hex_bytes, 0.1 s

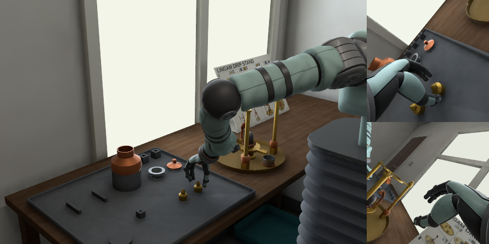R 424 456 1604, -67 71 -20, -72 -69 -7, 44, tips 12 11 105, 20 68 106, 6 67 105. L 48 656 1178, 0 100 0, 71 0 -70, 42, tips 12 -12 104, 20 -67 105, 6 -67 105. Base. Camera 698, 0 36 93, 100 0 0

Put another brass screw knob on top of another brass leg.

80080080080080080074B8008008008008008008008008008057FB84C80080080093E8007E6800800826800800826800800800800
